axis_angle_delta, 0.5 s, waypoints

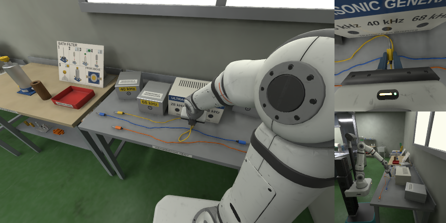R 487 80 57, 40 -6 -91, -17 -99 0, 15. Base. Camera 6 159 576, 72 8 -69, 11 -99 0

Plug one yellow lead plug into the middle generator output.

position: 2.7 -0.2 0.0; rotation: 0.01 0.55 -0.84 0.8; gripper: 0.0
base: 0.0 0.0 0.0
